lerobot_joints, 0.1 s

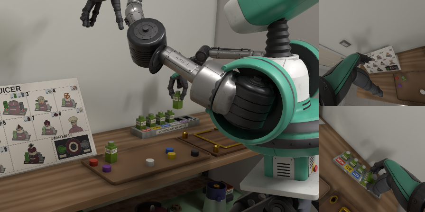R joints 92 79 -88 85 76 -52 22, 565 -499 163, 0 0 -100, 98 -18 0, 26, tips 15 27 124, 24 68 125, 6 68 125, -10 42 56, -22 42 51. L joints 113 -1 -52 52 50 -104 41, 596 -13 493, 0 0 -100, -100 0 0, 96, tips 15 12 123, 21 -106 124, 4 -106 125, -13 -107 122, -28 -104 102. Torso joints 246. Base. Camera -231 1146 637, 46 -85 -27, -87 -48 4
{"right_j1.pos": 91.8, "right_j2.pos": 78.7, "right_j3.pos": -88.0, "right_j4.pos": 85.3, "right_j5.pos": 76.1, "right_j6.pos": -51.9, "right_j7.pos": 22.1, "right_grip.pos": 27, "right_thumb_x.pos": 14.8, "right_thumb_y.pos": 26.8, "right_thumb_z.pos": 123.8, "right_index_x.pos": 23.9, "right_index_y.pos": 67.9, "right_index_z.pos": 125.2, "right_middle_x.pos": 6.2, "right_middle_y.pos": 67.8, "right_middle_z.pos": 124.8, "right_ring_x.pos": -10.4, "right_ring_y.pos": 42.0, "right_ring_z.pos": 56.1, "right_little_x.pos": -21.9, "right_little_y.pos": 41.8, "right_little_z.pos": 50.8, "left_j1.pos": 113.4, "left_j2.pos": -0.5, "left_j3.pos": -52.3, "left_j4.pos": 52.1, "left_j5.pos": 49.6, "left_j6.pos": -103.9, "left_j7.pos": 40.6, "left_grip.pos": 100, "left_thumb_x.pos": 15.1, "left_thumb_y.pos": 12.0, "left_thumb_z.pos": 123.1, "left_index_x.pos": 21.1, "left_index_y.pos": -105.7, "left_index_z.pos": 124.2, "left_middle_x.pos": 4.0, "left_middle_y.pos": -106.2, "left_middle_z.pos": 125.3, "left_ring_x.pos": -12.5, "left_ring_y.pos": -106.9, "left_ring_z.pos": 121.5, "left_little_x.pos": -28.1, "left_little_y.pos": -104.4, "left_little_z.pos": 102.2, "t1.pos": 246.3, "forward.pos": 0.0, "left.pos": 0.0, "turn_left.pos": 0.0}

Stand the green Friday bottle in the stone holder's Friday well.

{"right_j1.pos": 89.5, "right_j2.pos": 73.5, "right_j3.pos": -87.2, "right_j4.pos": 71.0, "right_j5.pos": 78.5, "right_j6.pos": -49.1, "right_j7.pos": 17.2, "right_grip.pos": 12, "right_thumb_x.pos": 16.3, "right_thumb_y.pos": 47.1, "right_thumb_z.pos": 117.7, "right_index_x.pos": 22.7, "right_index_y.pos": 58.0, "right_index_z.pos": 122.3, "right_middle_x.pos": 5.4, "right_middle_y.pos": 57.5, "right_middle_z.pos": 121.7, "right_ring_x.pos": -10.6, "right_ring_y.pos": 42.2, "right_ring_z.pos": 56.0, "right_little_x.pos": -21.3, "right_little_y.pos": 41.4, "right_little_z.pos": 50.9, "left_j1.pos": 113.4, "left_j2.pos": -0.5, "left_j3.pos": -52.3, "left_j4.pos": 52.1, "left_j5.pos": 49.7, "left_j6.pos": -103.9, "left_j7.pos": 40.5, "left_grip.pos": 100, "left_thumb_x.pos": 15.1, "left_thumb_y.pos": 12.0, "left_thumb_z.pos": 123.1, "left_index_x.pos": 21.1, "left_index_y.pos": -105.7, "left_index_z.pos": 124.2, "left_middle_x.pos": 4.0, "left_middle_y.pos": -106.2, "left_middle_z.pos": 125.3, "left_ring_x.pos": -12.5, "left_ring_y.pos": -106.9, "left_ring_z.pos": 121.6, "left_little_x.pos": -28.1, "left_little_y.pos": -104.4, "left_little_z.pos": 102.2, "t1.pos": 246.3, "forward.pos": 0.1, "left.pos": 0.0, "turn_left.pos": 0.0}
